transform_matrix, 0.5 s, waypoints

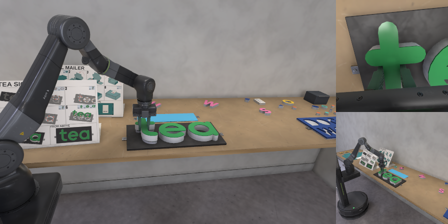R 365 -478 53, 0 1 -100, 0 -100 -1, 29. Base. Camera -532 -392 586, 88 -20 -44, -19 -98 6
matrix: 1.000 -0.003 0.000 0.365 -0.003 -1.000 0.009 -0.478 0.000 -0.009 -1.000 0.053; gripper: 0.029
base: 0.000 0.000 0.000

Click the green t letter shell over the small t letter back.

matrix: 1.000 -0.003 0.000 0.365 -0.003 -1.000 0.009 -0.478 0.000 -0.009 -1.000 0.038; gripper: 0.001
